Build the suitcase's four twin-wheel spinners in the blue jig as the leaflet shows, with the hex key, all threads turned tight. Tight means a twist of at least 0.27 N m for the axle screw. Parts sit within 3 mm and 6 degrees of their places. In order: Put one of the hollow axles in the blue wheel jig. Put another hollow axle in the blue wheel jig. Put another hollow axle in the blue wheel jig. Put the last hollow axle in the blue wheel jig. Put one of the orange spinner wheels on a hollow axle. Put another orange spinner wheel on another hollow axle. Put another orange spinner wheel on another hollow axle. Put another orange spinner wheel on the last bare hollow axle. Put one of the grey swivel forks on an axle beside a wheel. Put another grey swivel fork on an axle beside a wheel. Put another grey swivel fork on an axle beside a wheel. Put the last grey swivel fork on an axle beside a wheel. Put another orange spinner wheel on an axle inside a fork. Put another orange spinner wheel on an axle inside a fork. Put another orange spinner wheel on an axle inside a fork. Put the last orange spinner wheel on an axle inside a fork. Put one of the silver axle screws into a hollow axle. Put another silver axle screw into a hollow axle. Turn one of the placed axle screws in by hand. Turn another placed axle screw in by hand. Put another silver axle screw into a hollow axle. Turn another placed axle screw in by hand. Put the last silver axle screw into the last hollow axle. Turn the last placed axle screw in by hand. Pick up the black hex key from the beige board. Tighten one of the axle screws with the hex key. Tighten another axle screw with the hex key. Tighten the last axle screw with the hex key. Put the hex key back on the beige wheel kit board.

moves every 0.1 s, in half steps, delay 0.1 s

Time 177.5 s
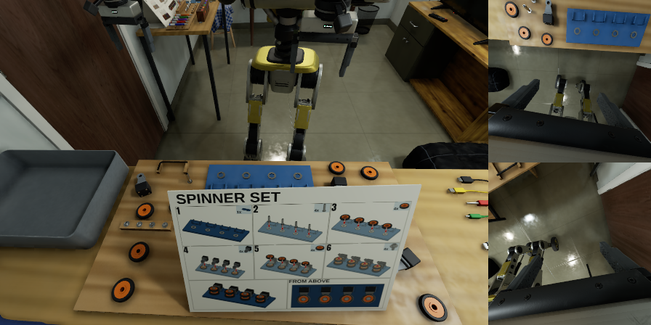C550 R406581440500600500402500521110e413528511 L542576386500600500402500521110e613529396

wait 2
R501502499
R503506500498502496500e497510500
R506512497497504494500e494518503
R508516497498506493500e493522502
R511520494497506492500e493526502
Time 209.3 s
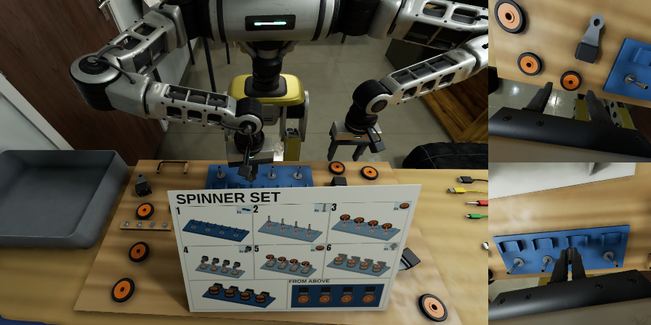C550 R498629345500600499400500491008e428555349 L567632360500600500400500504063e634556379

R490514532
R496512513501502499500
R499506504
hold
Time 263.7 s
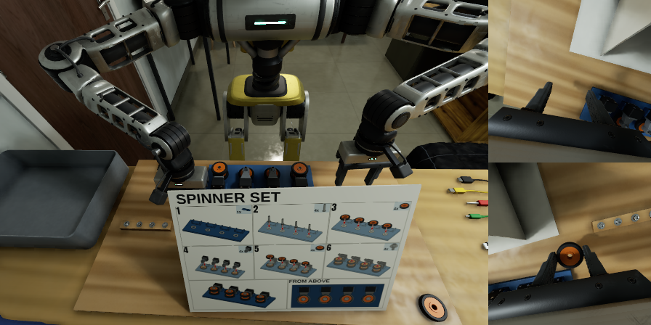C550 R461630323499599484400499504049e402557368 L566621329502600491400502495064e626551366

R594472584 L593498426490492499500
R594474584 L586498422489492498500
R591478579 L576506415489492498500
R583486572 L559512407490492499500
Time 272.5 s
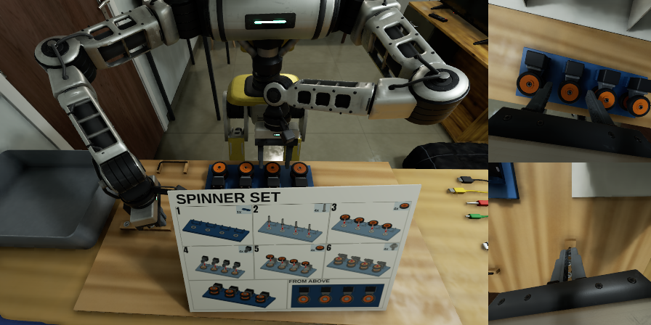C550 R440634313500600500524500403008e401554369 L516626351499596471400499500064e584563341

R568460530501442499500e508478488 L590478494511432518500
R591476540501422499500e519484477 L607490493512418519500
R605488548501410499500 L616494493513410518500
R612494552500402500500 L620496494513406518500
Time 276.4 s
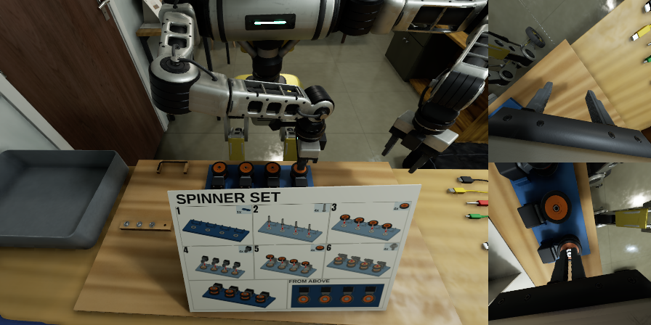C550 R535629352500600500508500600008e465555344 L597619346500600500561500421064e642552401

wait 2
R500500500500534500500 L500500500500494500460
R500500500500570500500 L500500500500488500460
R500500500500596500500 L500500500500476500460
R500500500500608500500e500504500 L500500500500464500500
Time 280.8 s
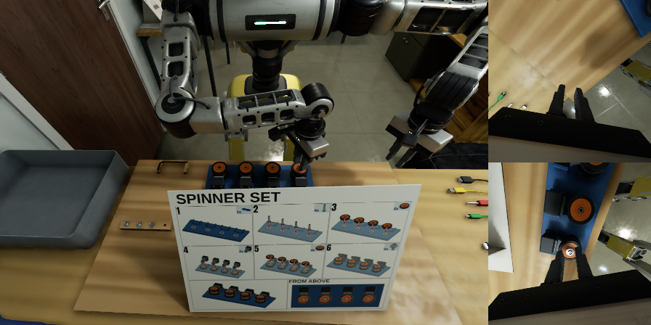C550 R533626351500600500457500590022e461574347 L594619347500600500450500587019e642553400

R421486470500442500500 L446502505500522500500e491502459
R398498463500424500500 L435502505500526500500e485512451
R384508458500414500500 L428504507500530500500e481514441
R378512455500408500500 L424506509500532500500e475518436
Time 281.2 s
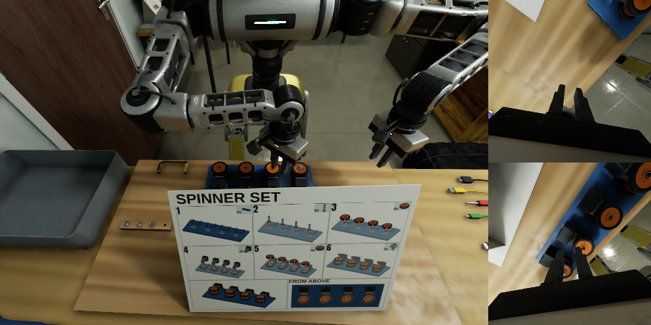C550 R518624345500600500427500568022e446570347 L584620348500600500463500593019e640555392

R378514455501406501500 L422504507499534501500e469518433
R378514455501406501500 L422506507499532501500e465518432
R378514455500408500500 L424504506500532500500
R378512455500408500500 L424504506500532500500
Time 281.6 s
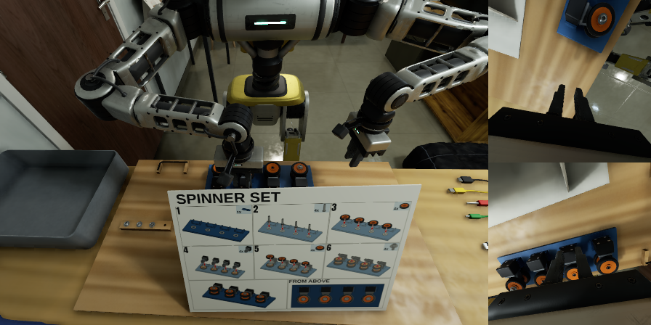C550 R489627335500600501400500499022e422565353 L565621349500600500489500599019e633558378

R378514455500406500500 L422506507500532500500
R378514452499406501500e440478548 L425506507500532500500
R377514454499408501500 L427504508501532501500
R381512455500408500500 L434504507501528501500
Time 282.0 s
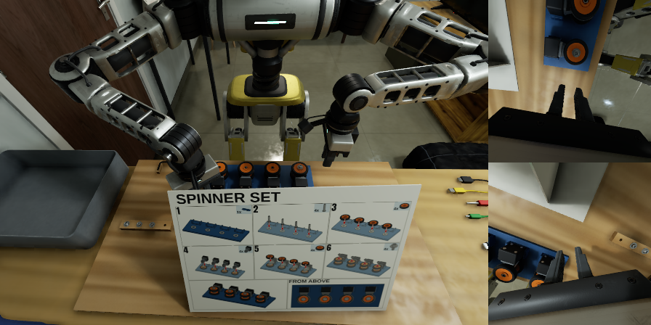C550 R463630325500600500423500437022e406561364 L549622351500600500513500599019e622563363

R384512458501410501500 L444504505500524500500
R392512460500418503500 L453502503499520501500
R405510464499428501500 L462502503499516501500
R431508474500446500500 L473502502499510501500
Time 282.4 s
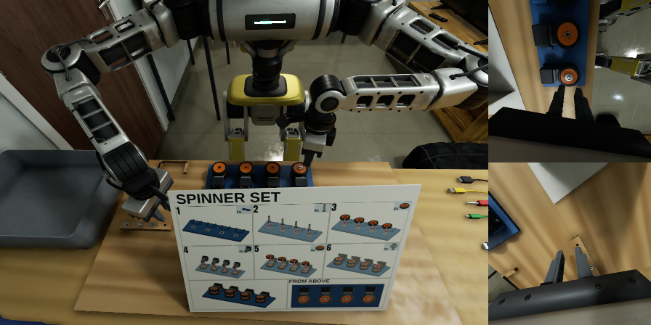C550 R441632317499600501467501405022e399560372 L539623352500600500529500596019e611565354

R457504485500464500500 L485502502500506500500
R480502492499482501500 L494500500500504500500
hold
hold
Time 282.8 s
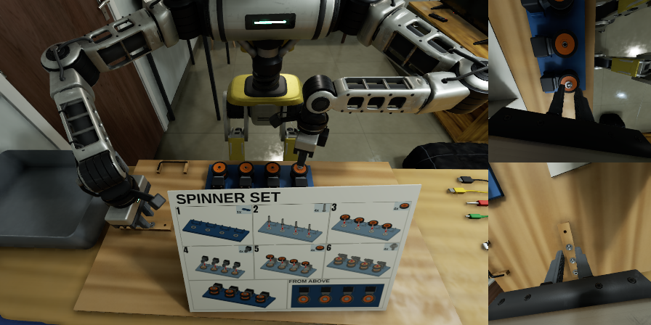C550 R431633313499600500496500400022e398560374 L535623352500600500534500594019e607566351

R503500500500500500500 L500500500
hold
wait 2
R499502501 L500502500500498500500
R499506501 L500506500500496500500
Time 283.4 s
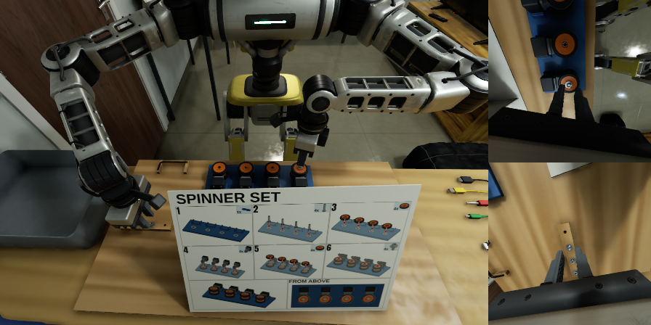C550 R431633313499600500496500400022e398560374 L535623352500600500534500594019e607566351

R499516501499500499500 L499514499500494500500e499500499
R499522501 L499518499501492501500
R496526502 L500520497
R499524501e503502497 L501520499500496500500
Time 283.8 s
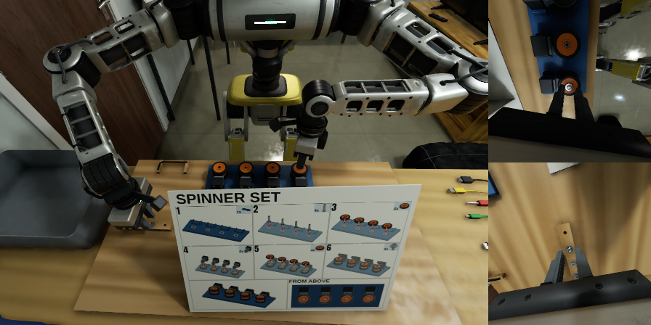C550 R430637313500600500496500400022e398561374 L534626352499600500530500595019e607566351

R500518500 L500516500
R500508500 L499510501
L500506500
R500502500
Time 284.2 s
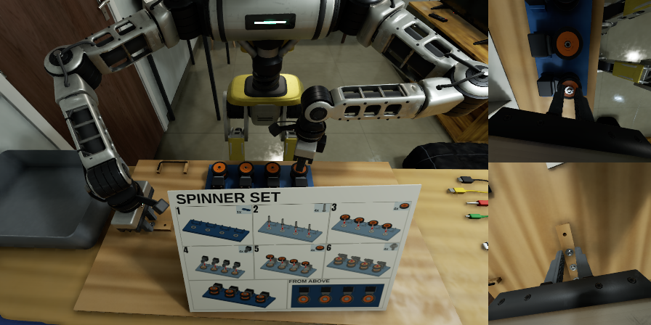C550 R430640313500600500496500400022e398561374 L534629352500600500529500596019e607568352

hold
R500500500
R500500500500500500478 L500498500500500500489
hold
R500500500
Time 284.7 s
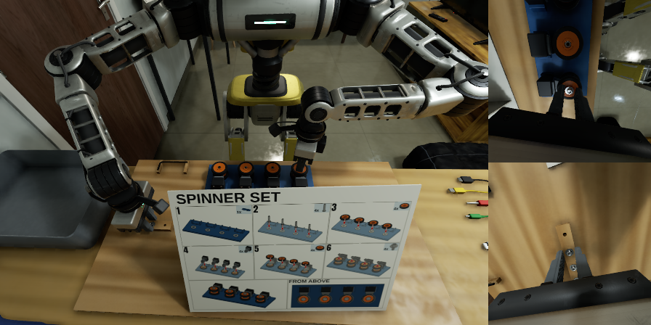C550 R430640313500600500496500400021e398562374 L535629352500600500529500596019e607568352

L500500500500500500497
L500500500500506500500
R500496500 L500500500500534500500
R500490500 L500500500500566500500
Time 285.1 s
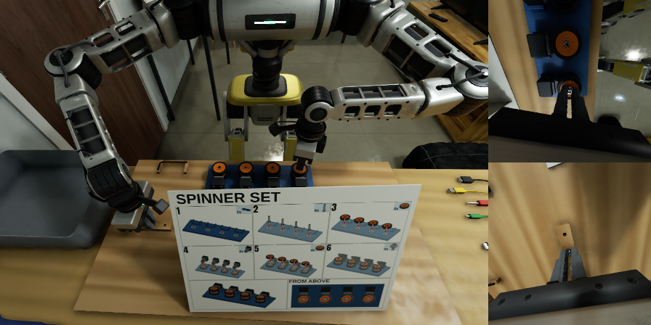C550 R430640313500600500496500400009e398562374 L535629352500600500533500594009e607568352

R500478500 L500500500500594500500
R501468501500496500500 L500500500499610499500e497480492
R509460508501486499500 L500500500497618500500
R518456516501472499500 L500500500500620500500
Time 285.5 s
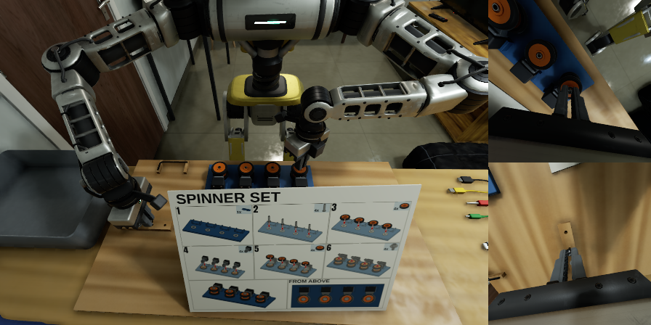C550 R431635314500600500498500400009e397560374 L535629352500600500586500550008e606566351

R528462526500450500500 L500500500500618500500e495476493
R540472534500432500500 L500500500500618500500
R548482545501418501500 L500500500499620501500
R553488549501412499500 L500500500499620501500
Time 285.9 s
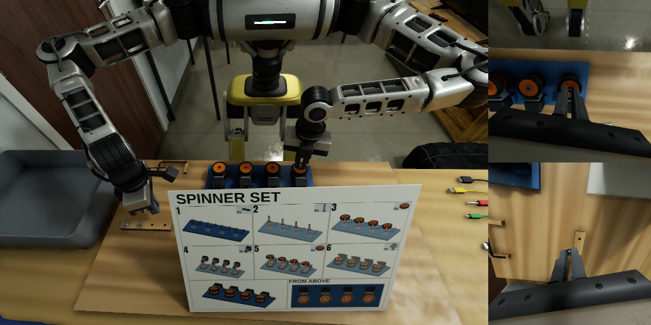C550 R437627320500600500538500407009e396557376 L535629352500600500594500466008e605561350

R554490550501408499500e499492501 L500500500499618501500
R553490549501408499500e501488496 L499500499500618500500
R556490549500408500500 L499500499500620500500e493478493
R554490550501408501500 L500500500500620500500
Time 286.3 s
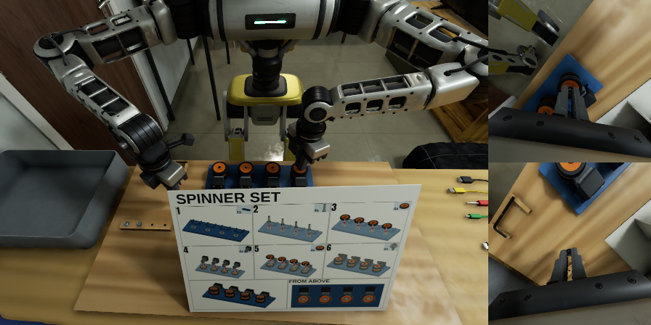C550 R449625330500600500588500452009e395555377 L535629352500600500534500406008e605558349

R554490550503406500500 L500500500499618501500
R553490549501406499500 L500500500499618501500
R553490549501408499500 L500500500500620500500e491478495
R553490549501408499500 L500500500500620500500
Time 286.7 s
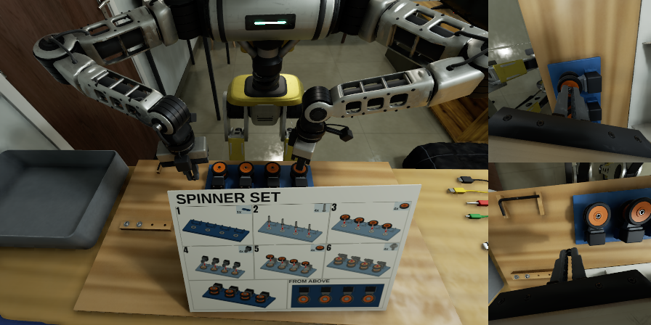C550 R460623341500600501598500519009e397555374 L535629352499600500450500413008e604554348

R553494549501410499500 L500500500500618500500
R551496545500416500500 L500500500499618501500
R540502537500432500500 L500500500499618501500
R529508527501448499500e519498479 L500500500500620500500e488478495
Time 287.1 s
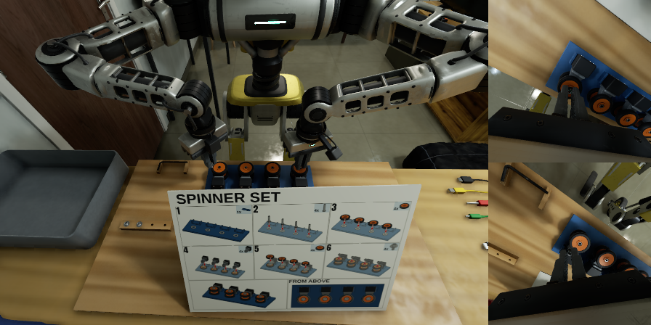C550 R471622351499600500568500574009e402555368 L535629352499600500402499483008e603550347

R518512516501470499500 L500500500500620500500
R507512507500486500500 L500500500500618500500
R503508503 L500500500500618500500
L500500500500616500500
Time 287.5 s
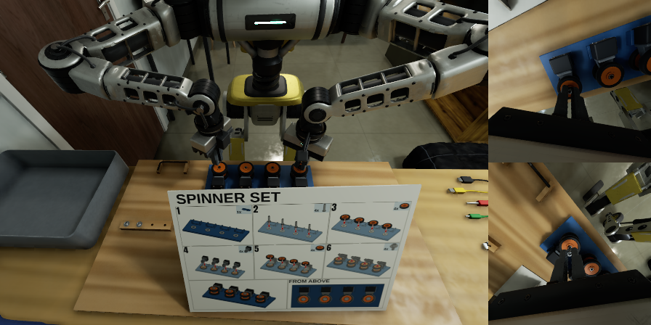C550 R474624354499600501551500586009e405555365 L535629352500600501423499564008e601547346

L500500500499604501500e493486499
L500500500499586501500
L500500500500550500500
L500500500500518500500
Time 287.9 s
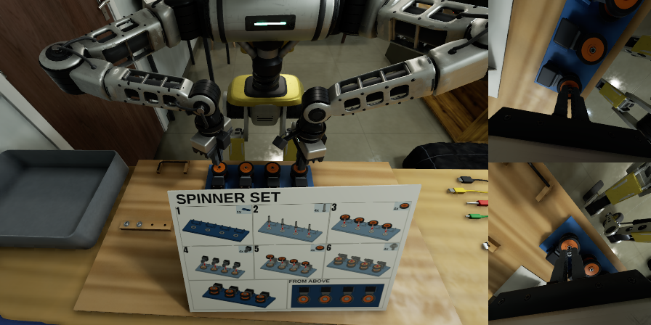C550 R474624354499600501552500586009e405556365 L535629352500600501482499598008e600544346

hold
hold
hold
R500504500499500499500
R500506500
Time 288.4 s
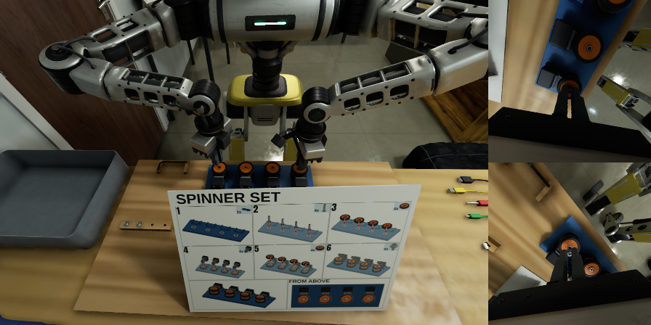C550 R474624354499600501552500586009e405556365 L535629352500600501485499599008e600544346

R500508500
R500510500499500499500
R500512500
R500510500
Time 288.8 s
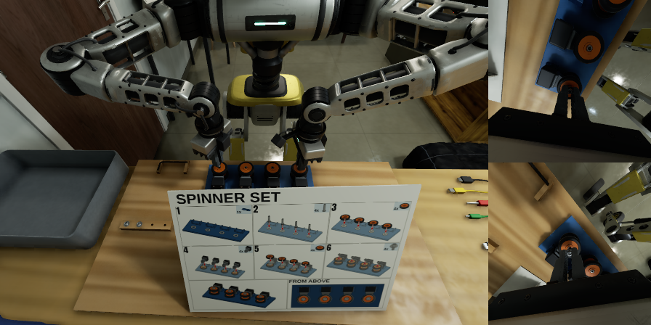C550 R474626354500600500552500586009e405557365 L535629352500600501485499599008e600544346

R500510500
R500510500
R500510500
R500510500
